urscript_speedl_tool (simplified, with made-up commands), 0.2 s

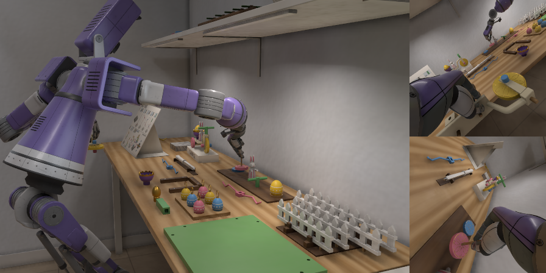R 156 371 1674, 40 91 15, -35 0 93, 0, tips 15 37 124, 16 54 125, 6 44 64, -10 42 56. L -547 327 1847, 16 99 -2, -98 15 -15, 2, tips 16 -39 124, 21 -58 127, 4 -55 125, -12 -52 121. Base. Camera 476, 0 17 99, 100 0 0

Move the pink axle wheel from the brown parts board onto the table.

right: speedl(in_tool([0.137, 0.127, -0.107, -0.06, 0.03, -0.07]), a=5)
right: rq_move(255)
right: set_thumb([0.000, 0.000, 0.000])
right: set_index([0.000, 0.000, 0.000])
right: set_middle([0.000, 0.000, 0.000])
right: set_ring([0.000, 0.000, 0.000])
left: speedl(in_tool([0.000, 0.000, 0.000, 0.00, 0.00, 0.00]), a=5)
left: rq_move(255)
left: set_thumb([0.000, 0.000, 0.000])
left: set_index([0.000, 0.000, 0.000])
left: set_middle([0.000, 0.000, 0.000])
left: set_ring([0.000, 0.000, 0.000])
set_base([0.000, 0.000, 0.00])
